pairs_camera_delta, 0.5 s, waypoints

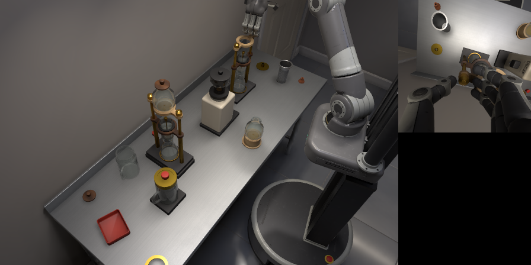R 278 -529 1627, -1 64 77, -44 69 -58, 35, tips 0 -30 176, 30 27 178, 0 28 178, -30 27 178. Base. Camera 2064, 1 -64 -77

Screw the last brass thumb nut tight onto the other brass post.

position x=+1 y=+0 z=+1 rotation rx=+0.0 ry=+0.3 rz=+0.3 grip=-11 thumb thumb_x=+0 thumb_y=+6 thumb_z=+0 index index_x=+0 index_y=-5 index_z=+0 middle middle_x=+0 middle_y=-5 middle_z=+0 ring ring_x=+0 ring_y=-5 ring_z=+0 | base forward=+0 left=+0 turn_left=+0.0
